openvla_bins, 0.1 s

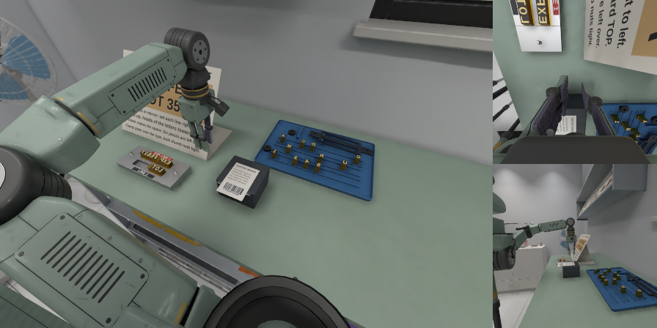R -121 -68 582, 0 69 73, 45 -65 62, 24. Base. Head 21 46. Camera 1319, 0 -69 -73

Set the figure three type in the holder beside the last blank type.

148 127 129 128 128 128 50 128 128 128 128 128
